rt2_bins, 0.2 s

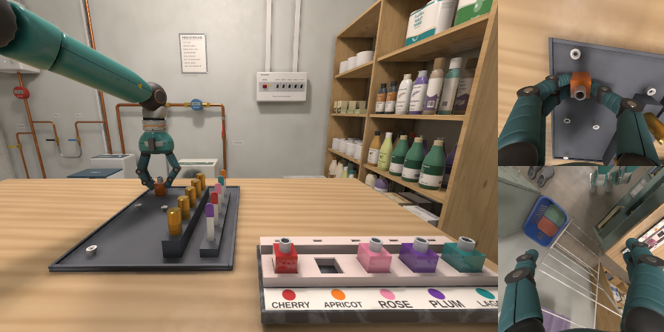R 329 -270 377, 0 0 -100, 0 100 0, 126, tips 0 -75 146, 12 74 147, -12 74 147. L 396 651 41, 0 1 -100, 77 -63 -1, 24, tips 0 20 146, 12 -21 146, -12 -21 147. Base. Head 45 14. Camera 174 66 237, 68 69 -25, 71 -70 0

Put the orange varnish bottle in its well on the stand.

0 128 128 128 128 128 128 0 128 128 128 128 128 128 128 128 128 128 128 129 128 128 128 238 128 126 127 128 130 127 128 129 127 128 128 128 128 128
